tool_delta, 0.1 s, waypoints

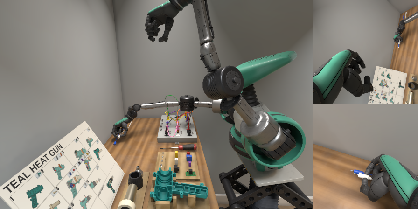R -261 508 1068, -4 87 -49, -100 0 10, 1, tips 18 34 106, 19 57 108, 6 44 65, -10 41 58, -21 41 52. L -4 -33 717, -36 92 -17, 66 13 -74, 13, tips 17 -27 107, 17 -66 107, 6 -44 75, -10 -40 66, -21 -39 59. Base. Camera 536, -1 27 96, 100 5 0

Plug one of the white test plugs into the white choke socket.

R505500491500500500499t501504498i501496498m500501500r500500500l500500500 L500500500499500500501t500501500i500500500m499500500r500500500l500500500 B500500500
